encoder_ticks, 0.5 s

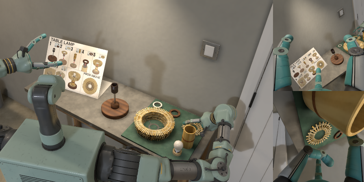R joints 40 59 -18 74 111 -97 -11, 563 -492 69, 43 34 -84, 66 51 55, 111, tips 0 27 97, 71 41 147, -71 41 147. L joints 65 69 -17 142 -124 65 -66, 431 201 463, 79 -61 -7, -61 -79 0, 142, tips 0 82 147, 71 -41 147, -71 -41 147. Torso joints 335. Base. Camera -455 -331 1034, 78 14 -61, 19 -98 3
2500,2715,1844,2894,3306,941,1918,111,0,27,97,71,41,147,-71,41,147,2784,2832,1854,3668,634,2791,1295,142,0,82,147,71,-41,147,-71,-41,147,335,0,0,2048

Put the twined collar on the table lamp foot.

2514,2708,1832,2880,3305,925,1910,112,0,28,100,71,41,147,-71,41,147,2784,2832,1855,3668,635,2791,1295,142,0,82,147,71,-41,147,-71,-41,147,335,0,0,2048
